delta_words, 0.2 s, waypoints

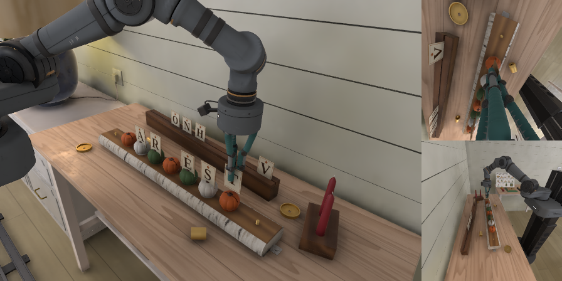R 71 425 585, -1 100 1, 29 1 -96, 7. Base. Camera 570, 1 49 87, 100 -3 0

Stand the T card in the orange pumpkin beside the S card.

R left 2 down 5 near 1 close 1 B500500500
